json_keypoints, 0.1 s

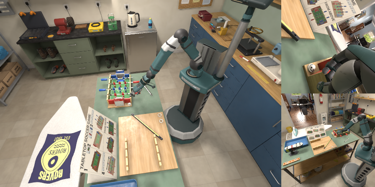R 588 -180 110, 11 -26 -96, 99 -5 12, 20, tips 15 29 124, 21 64 125, 4 64 125. Base. Camera 1021 562 1053, -37 -57 -74, -81 59 -4
{"arm": {"points": [575.8, -148.8, 225.3, 568.5, -178.8, 107.6, 608.5, -180.8, 112.5], "thumb": [15.4, 28.7, 124.1], "index": [21.1, 64.2, 125.0], "middle": [4.1, 63.9, 124.6]}, "base": [0.0, 0.0, 0.000]}

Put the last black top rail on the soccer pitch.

{"arm": {"points": [605.6, -103.2, 228.2, 598.9, -127.2, 109.1, 639.0, -127.3, 113.7], "thumb": [15.4, 28.9, 124.0], "index": [21.0, 64.2, 125.0], "middle": [4.0, 63.8, 124.6]}}
